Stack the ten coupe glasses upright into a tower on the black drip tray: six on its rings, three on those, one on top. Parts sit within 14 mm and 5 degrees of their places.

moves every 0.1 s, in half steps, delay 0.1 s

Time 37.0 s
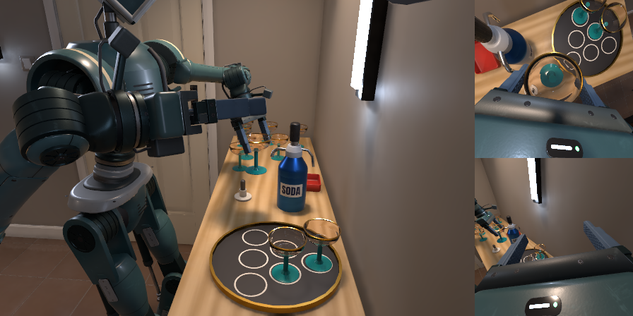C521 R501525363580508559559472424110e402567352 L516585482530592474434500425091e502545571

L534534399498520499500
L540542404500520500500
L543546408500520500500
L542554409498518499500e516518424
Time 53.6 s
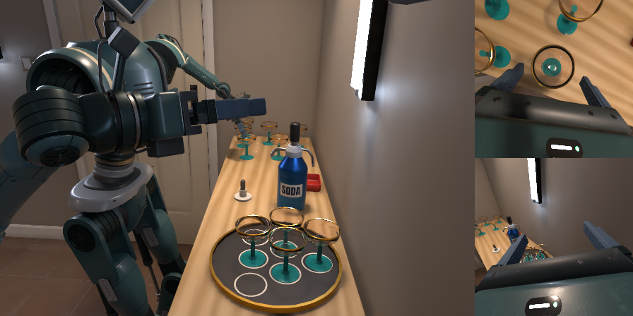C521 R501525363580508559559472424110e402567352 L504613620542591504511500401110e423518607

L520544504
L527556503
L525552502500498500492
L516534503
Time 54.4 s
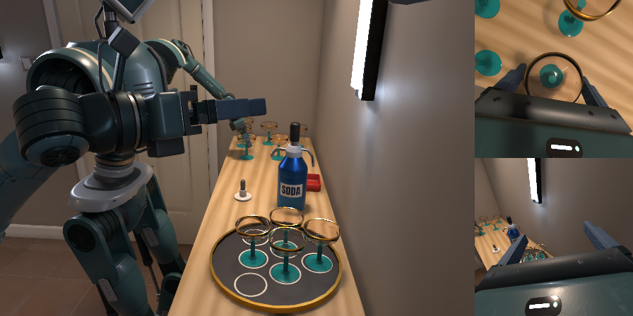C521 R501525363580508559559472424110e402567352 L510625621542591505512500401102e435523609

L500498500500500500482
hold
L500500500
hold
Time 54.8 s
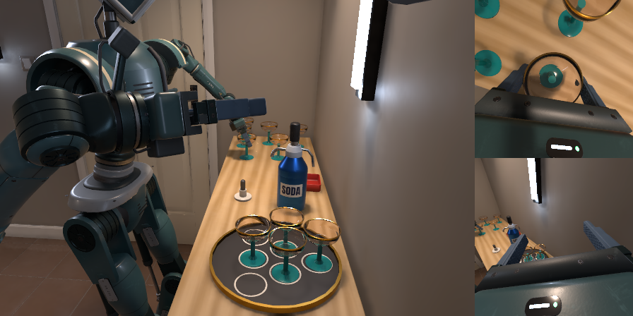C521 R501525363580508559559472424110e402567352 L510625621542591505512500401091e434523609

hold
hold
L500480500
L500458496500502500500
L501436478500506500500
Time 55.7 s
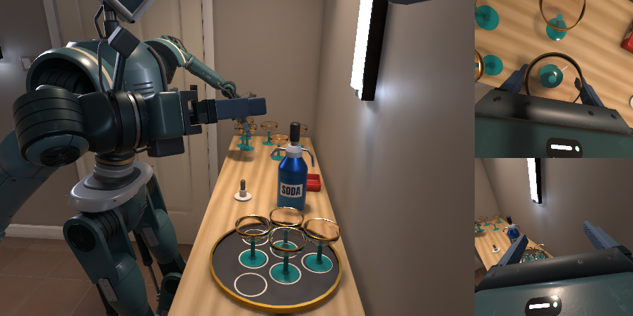C521 R501525363580508559559472424110e402567352 L511608609542591501502500400090e424518607

L508462390500524500500
L508468388499526502500
L508470388500528500500
L509472386498528499500e522516505
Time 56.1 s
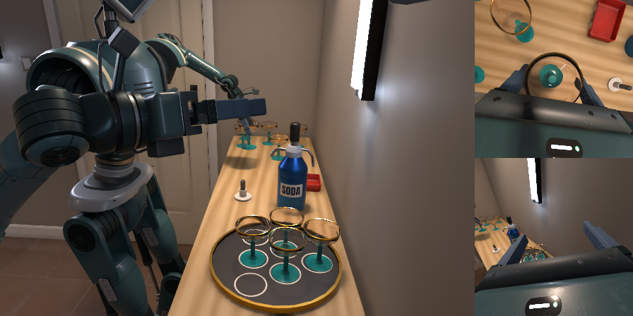C521 R501525363580508559559472424110e402567352 L513600586542591494484501401090e426517607

L507474385498528499500
L507474385498530499500
L507476385500530500500
L507476387500530500500
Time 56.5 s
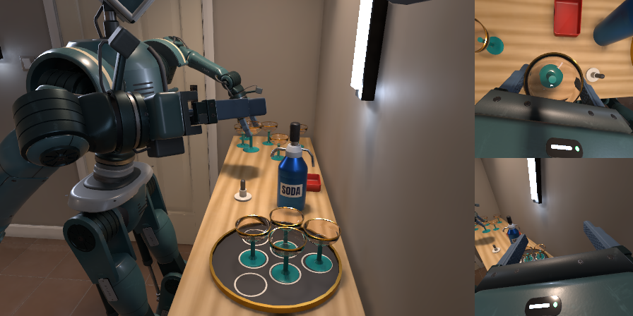C521 R501525363580508559559472424110e402567352 L514595562540591485463500407090e435521608

L505474386500530500500
L503474385497530501500
L501476384498530499500
L498476385500530500500
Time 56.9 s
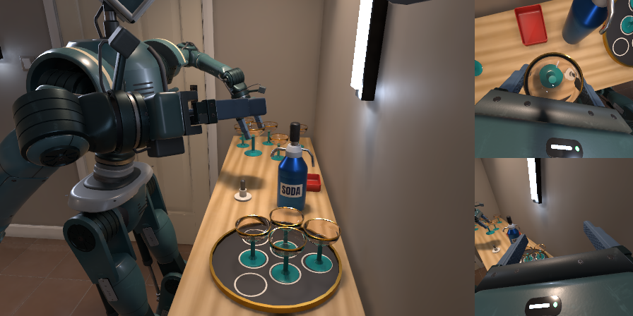C521 R501525363580508559559472424110e402567352 L515590540535591477446500416090e447527608

L494476386500532500500
L492478385498532499500
L490482384498532499500e608530445
L490484384500532500500e611522433
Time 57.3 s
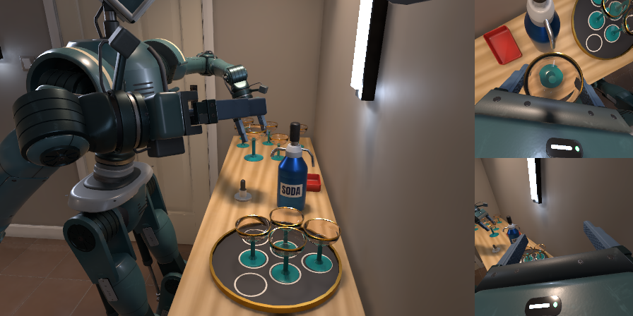C521 R501525363580508559559472424110e402567352 L514585513529591469426500433090e475537598

L489488386500532500500
L488492385499532502500
L486494384497532501500
L486494384498532499500
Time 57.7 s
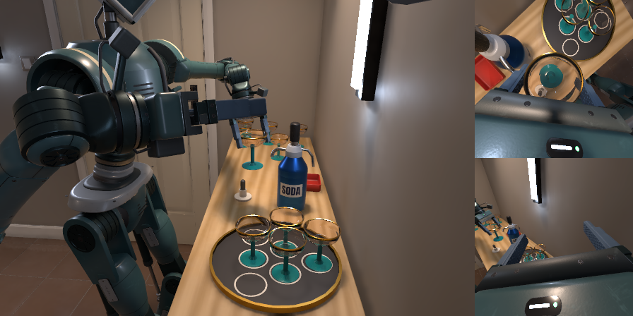C521 R501525363580508559559472424110e402567352 L511583488520591463412500452090e496542580

L488496383498532499500
L488498383500532500500
L488502385500532500500
L488502385498530499500e537498392
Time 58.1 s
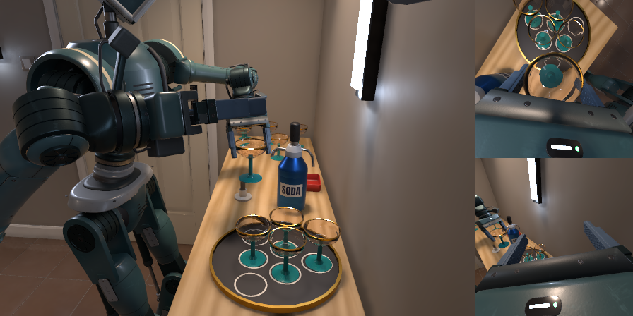C521 R501525363580508559559472424110e402567352 L509583467512591460404500471090e506544563

L489502386498530499500e527498394
L489502386500530500500
L489506386500530500500
L491508387498528499500
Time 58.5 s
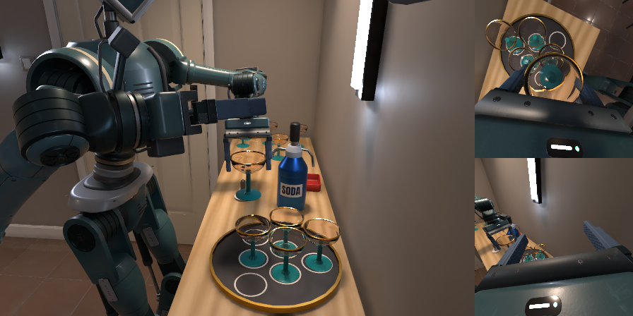C521 R501525363580508559559472424110e402567352 L507583439501591458400500497090e513544533

L490512389498526499500
L492520389500526500500
L495532397500526500500
L500558417497526501500
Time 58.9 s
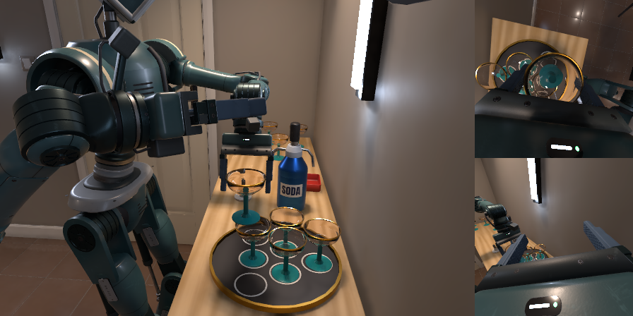C521 R501525363580508559559472424110e402567352 L505587415493591459401500517090e509545510

L504584441497526501500
L509600471498524499500
L508600492500520500500
L505584502500514500500
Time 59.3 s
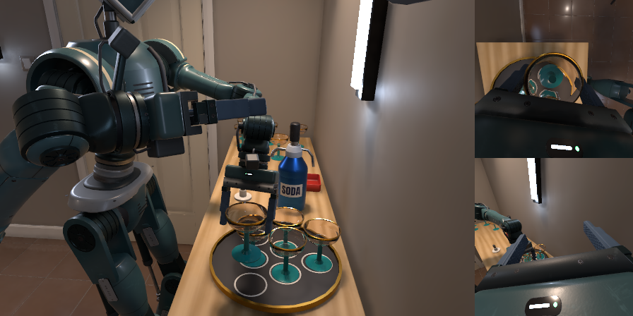C521 R501525363580508559559472424110e402567352 L505605404485591461406500535090e503554500

L503560503500508500500
L501534503498504499500
L501516503
L502506501500500500500
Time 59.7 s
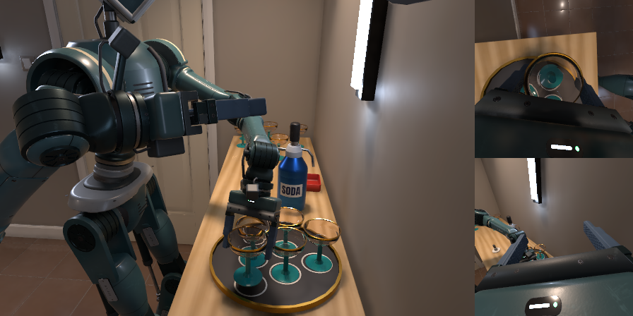C521 R501525363580508559559472424110e402567352 L506616405483590461408500540090e501558500

L500502500
hold
hold
L503512503
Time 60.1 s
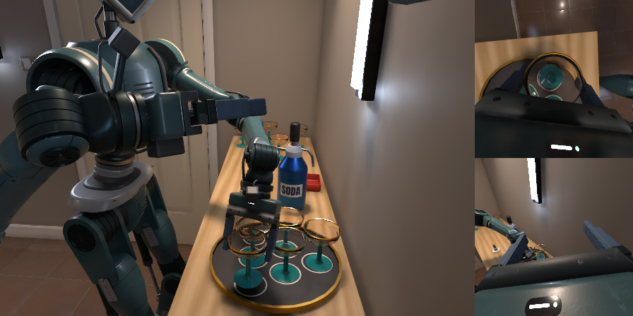C521 R501525363580508559559472424110e402567352 L506617405483591461408500540090e501558499

L506526507
L505532509
L504530506
L502520501
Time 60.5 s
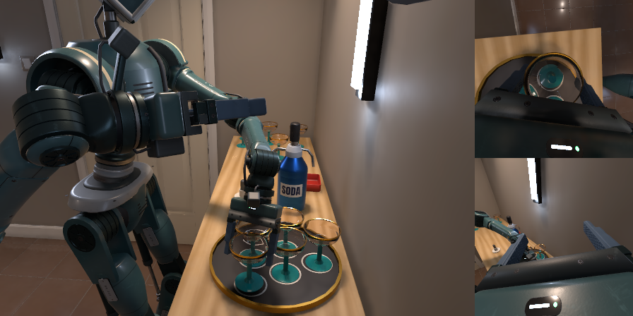C521 R501525363580508559559472424110e402567352 L507622406483591461408500540090e500561500

L498510499
hold
hold
hold
